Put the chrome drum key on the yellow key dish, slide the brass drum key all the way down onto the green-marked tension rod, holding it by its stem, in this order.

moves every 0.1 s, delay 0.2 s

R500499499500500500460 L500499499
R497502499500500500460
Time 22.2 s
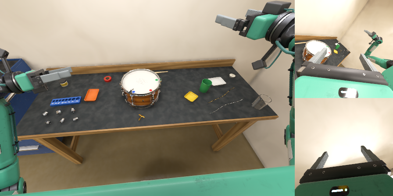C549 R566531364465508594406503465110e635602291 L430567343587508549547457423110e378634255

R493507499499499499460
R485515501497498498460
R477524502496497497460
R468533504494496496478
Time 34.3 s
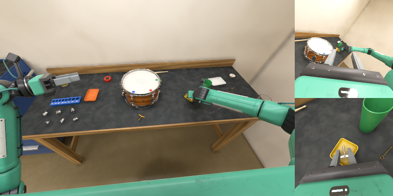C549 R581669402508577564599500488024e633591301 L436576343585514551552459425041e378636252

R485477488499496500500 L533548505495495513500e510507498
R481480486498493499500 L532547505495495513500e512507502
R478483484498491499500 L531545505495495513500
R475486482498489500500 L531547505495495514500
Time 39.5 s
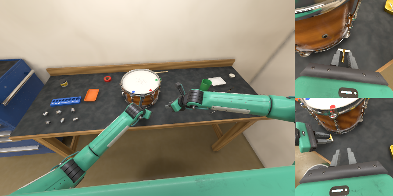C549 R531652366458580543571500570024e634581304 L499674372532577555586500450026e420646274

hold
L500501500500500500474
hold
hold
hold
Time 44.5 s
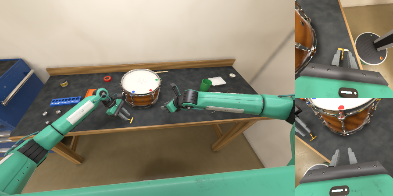C549 R524653365456580541568500573027e631583307 L467667355561577482470501405024e386623285

R464502492500493499500 L463466485
R463502492500492499500 L458471484
R463502492500491500500 L454477482
R463502493500491500500 L452482482
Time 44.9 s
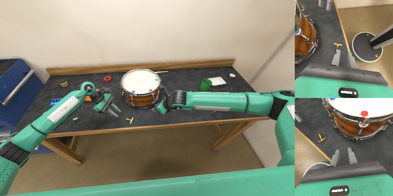C549 R508654362452581535559500581027e622586314 L453650351561577482471501404024e375617281

R464502492500491500500 L456487483
R464503492500492500500 L463490485
R465505492500492501500 L475494490
R466506493500491501500 L485497493
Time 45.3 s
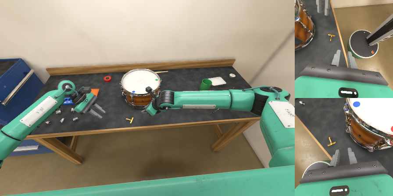C549 R494656360449581529549500587027e611588322 L436643345561577482471501404024e362610271

R468508493501490501500 L493498496
R471509493501491501500
R477511494500493500500e477501509
R484511496500495500500e480495509
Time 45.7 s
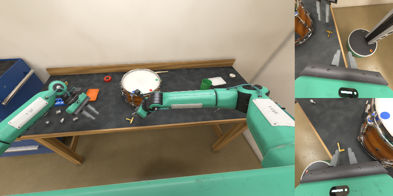C549 R479658357445580522537500593027e599590327 L429642342562577482470501404024e358607266

R491508497e486493507
R496504498501499501500e492493505
R499502499
hold
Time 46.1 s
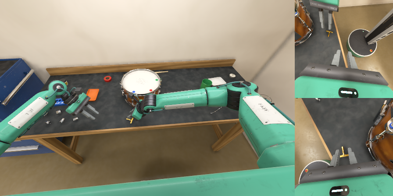C549 R471663355443580518530500595027e591589330 L429642342562577482470501405024e358607266

hold
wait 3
R503499499 L502499499
hold
L502499499
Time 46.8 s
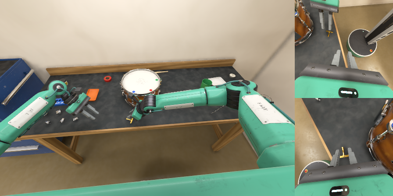C549 R471664355442580518530499595027e590588331 L429642342562577482470501405024e358607267

hold
hold
R500502498499499500500
R499504497e493494504
R498508497e489492506
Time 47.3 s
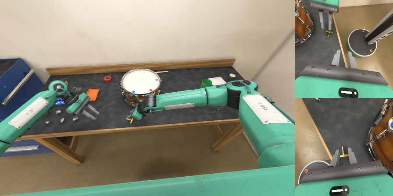C549 R472664355442580518530499595027e590588331 L429642342562577482470501405024e358607267

R497512497e489497504
R497514497e488501503
R499513498e491501502
R500509498e492498503
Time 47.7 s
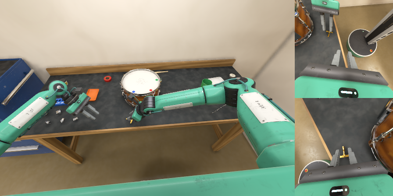C549 R471667354442580517529500596027e588586332 L429642342562577482470501405024e358607267

R500506499
R500504499
R500504499
hold
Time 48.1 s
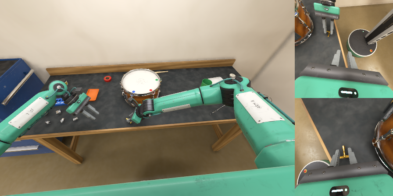C549 R470672354442580517529500596027e585586333 L429642342562577482470501405024e358607267

R501501499
hold
hold
hold
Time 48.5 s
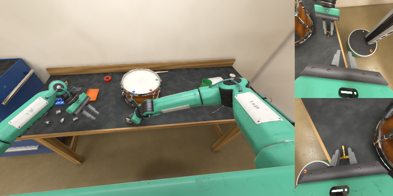C549 R469673354442580517529500596027e584587333 L429642342562577482470501405024e358607267

R501499499500500499473
hold
hold
hold
hold
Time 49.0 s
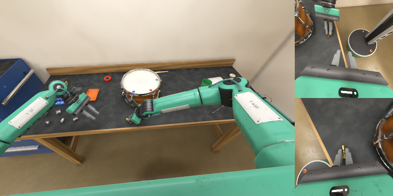C549 R469673354443580517529500596007e584587333 L429642342562577482470501405024e358607267

hold
R501497499
R501494499
R501486499
R502477500499500501500
R504465501497503501500
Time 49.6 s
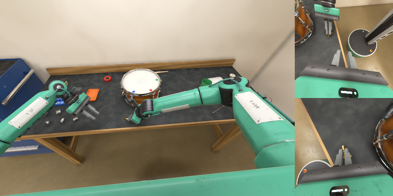C549 R470673354443580517529500596006e584586333 L429642342562577482470501405024e358607267

R507456503495507502500
R510450506491512503500
R515448510486518504500
R521450515481523505500
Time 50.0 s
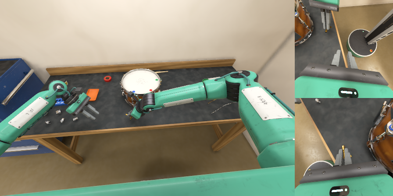C549 R471659355443580517534504594006e588578334 L429642342562577482470501405024e358607267

R526453519479527506500e527479493
R531459523476530507500e528481491
R534464526474533507500e526486490
R538470529472535507500
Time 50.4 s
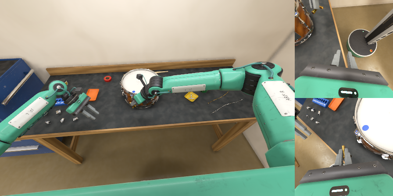C549 R479639362443580516561529574006e599569332 L429642342562577482470501404024e358607267

R540476531471537507500
R543483534471538507500
R543490535470539506500
R543497534470538506500
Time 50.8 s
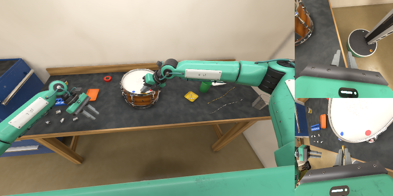C549 R494626374442580513581555519006e610564328 L429642342562577482470501404024e358607267

R543503535469539506500
R543511535469540506500e503503498
R541518534470540505500
R538525533471538504500
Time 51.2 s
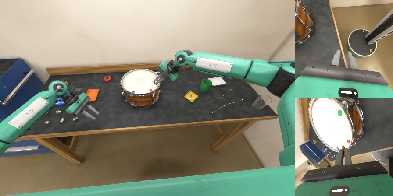C549 R510624387442581510570556457006e616565324 L429642342562577482470501404024e358607267

R532532528473535504500
R526539524476532503500
R520544520479527502500
R513543514485519501500
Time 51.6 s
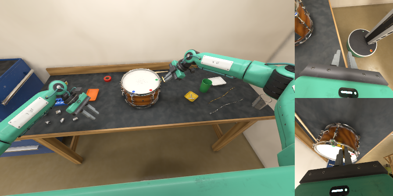C549 R528635403441580507521524405006e614568324 L429641342561577482470501405024e358607267

R507539508491512501500
R502530504497506500500
R501523501
R499514500
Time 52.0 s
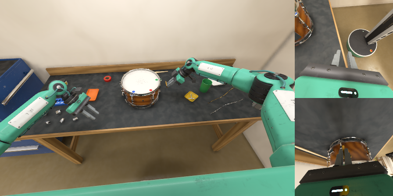C549 R534653409441581505491500400006e607578327 L429642341561577482470501404024e358607266

R500508499500500500500
R500503499
hold
hold
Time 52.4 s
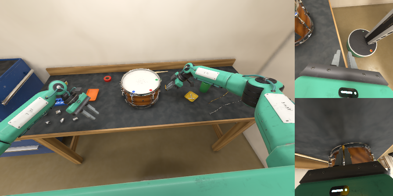C549 R534660410441581506489500401006e604582327 L429641341561577482470501404024e358607266

hold
hold
hold
R500499498
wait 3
R500493499500501501500
R500486499
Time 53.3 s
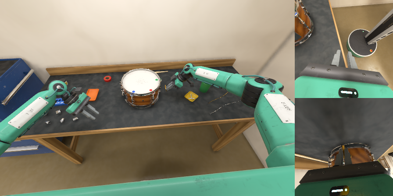C549 R534660410441581506489500401006e604582327 L429641341561577482470501405024e358607266

R500476499501501503500
R499469499501501504500e508487499
R498464500501502505500e509486498
R496461501501503507500e509488498
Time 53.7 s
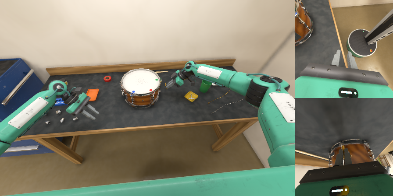C549 R534654410439579507488500401006e606580326 L429642341562577482470501405024e358607266

R494462501502504510500
R491463502502504512500
R487471503502504513500
R484478505502505513500
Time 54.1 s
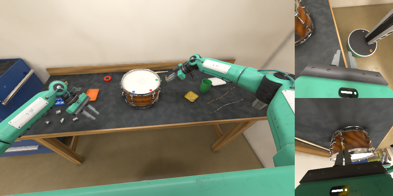C549 R532640411433573511484500401006e612575325 L429642341562577482470501405024e358607266

R483488505502504510500
R484496504501502506500
R489503503
R494504501
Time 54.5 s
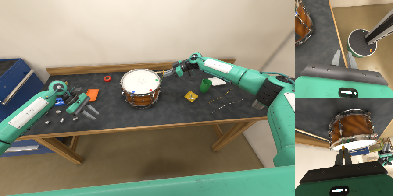C549 R525631413422560518477500403006e613577323 L429642342561577482470501405024e358607267

R498504499
R500503499
hold
hold
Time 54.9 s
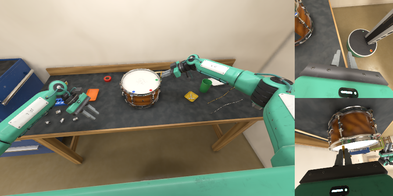C549 R522633414421559518477499403006e611579324 L429642341561577482470501405024e358607266

hold
R500500498
R500501498
R500503499
R500503499
R500503499
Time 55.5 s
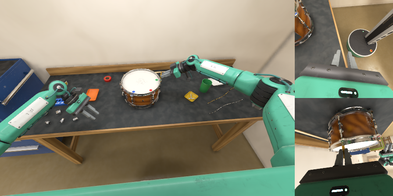C549 R522634414421559518477499403006e610580324 L429642341561577482470501405024e358607266

R501504499501499500500
R500505498
R500504499500500500500
R500503498
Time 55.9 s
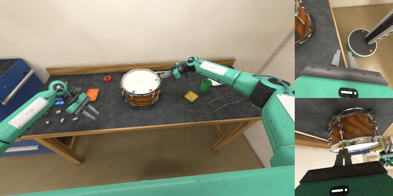C549 R522636414421558518478500403006e610581324 L429642341561577482470501405024e358607267

R500505498
R500505498
R500499499500500500500
hold
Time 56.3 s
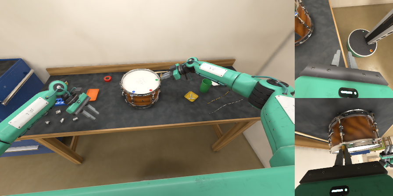C549 R522637414421558518477500403006e610582324 L429642341561577482470501405024e358607266

hold
hold
hold
hold
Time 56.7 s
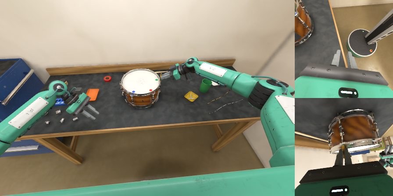C549 R522637414421558518477500403006e610582324 L429642341561577482470501405024e358607267

hold
R500500498
R500501498
R500502498
R500504499
R500505499
R500506498
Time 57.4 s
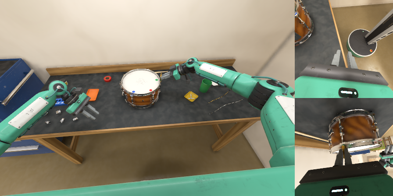C549 R522637415421558519477500403006e610582324 L429642342561577482470501405024e358607267

R500499499
hold
hold
hold
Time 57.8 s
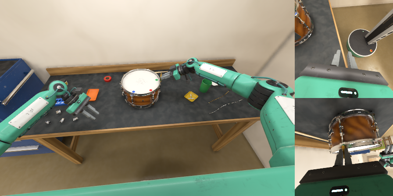C549 R522637415421558519477500403006e610583324 L429642342561577482470501405024e358607267

hold
hold
R500500498500500500518
hold
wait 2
